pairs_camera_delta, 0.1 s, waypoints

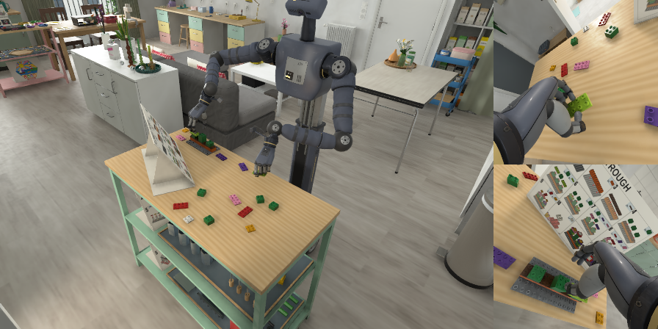R -258 -191 1621, -2 82 57, -72 39 -58, 48, tips 15 15 124, 24 78 125, 6 78 125, -10 40 66, -21 39 60. L 62 45 1402, -3 82 57, 44 -50 75, 15, tips 18 -25 107, 17 -67 108, 7 -44 63, -10 -41 57, -22 -42 52. Base. Camera 893, 3 -82 -57

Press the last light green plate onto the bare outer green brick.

R: position x=+0 y=+0 z=+0 rotation rx=-0.1 ry=-0.4 rz=-0.7 grip=+1 thumb thumb_x=+0 thumb_y=+0 thumb_z=+0 index index_x=-1 index_y=+1 index_z=+0 middle middle_x=+0 middle_y=+0 middle_z=+0 ring ring_x=+0 ring_y=+0 ring_z=-1 little little_x=+0 little_y=+0 little_z=+0 | L: position x=-2 y=-9 z=-6 rotation rx=+0.1 ry=-1.6 rz=-1.2 grip=-14 thumb thumb_x=+0 thumb_y=-11 thumb_z=-4 index index_x=+2 index_y=+12 index_z=-5 middle middle_x=+0 middle_y=+0 middle_z=+0 ring ring_x=+0 ring_y=-1 ring_z=-1 little little_x=+1 little_y=+1 little_z=+1 | base forward=+0 left=+0 turn_left=+0.0
